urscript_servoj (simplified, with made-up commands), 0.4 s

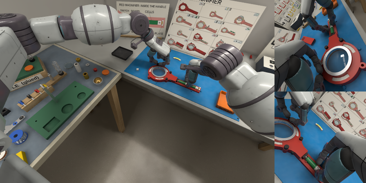R joints 81 32 -60 116 34 -88 52, 689 -4 26, -1 -1 -100, 97 25 -1, 12, tips 21 44 152, 30 77 155, 6 75 154. L joints 102 54 -82 100 92 -49 -37, 754 184 21, 17 5 -98, -28 96 0, 0, tips 23 -45 134, 31 -69 136, 9 -54 81. Torso joints 421. Base. Camera 204 34 502, 53 27 -80, 46 -89 0
right: servoj([1.4192, 0.5645, -1.0550, 2.0319, 0.5967, -1.5355, 0.9154])
right: rq_move(229)
right: set_thumb([0.021, 0.044, 0.152])
right: set_index([0.030, 0.077, 0.155])
right: set_middle([0.006, 0.075, 0.154])
left: servoj([1.7869, 0.9478, -1.4383, 1.7459, 1.6086, -0.8638, -0.6425])
left: rq_move(255)
left: set_thumb([0.023, -0.045, 0.134])
left: set_index([0.031, -0.069, 0.136])
left: set_middle([0.009, -0.054, 0.081])
set_torso([0.421])
set_base([0.000, 0.000, 0.0000])

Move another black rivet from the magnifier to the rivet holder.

right: servoj([1.4026, 0.5674, -1.0686, 2.0225, 0.5732, -1.5114, 0.9138])
right: rq_move(237)
right: set_thumb([0.021, 0.045, 0.152])
right: set_index([0.030, 0.073, 0.153])
left: servoj([1.7923, 0.9455, -1.4335, 1.7428, 1.6136, -0.8727, -0.6432])
left: rq_move(254)
left: set_thumb([0.026, -0.061, 0.124])
left: set_index([0.030, -0.054, 0.126])
left: set_middle([0.009, -0.054, 0.080])
set_base([0.000, 0.000, 0.0001])
